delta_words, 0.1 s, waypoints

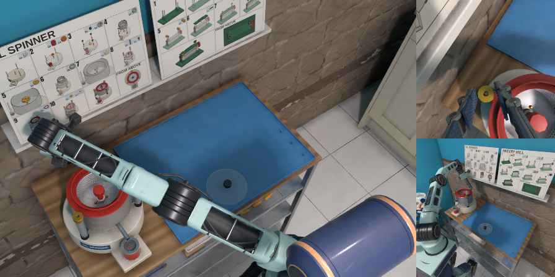R -309 1209 761, 6 93 37, 99 0 -15, 36. Base. Camera 1445, 5 82 57, 100 -6 0

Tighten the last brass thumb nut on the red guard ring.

R down 1 away 1 ccw 1 open 1 B501500500
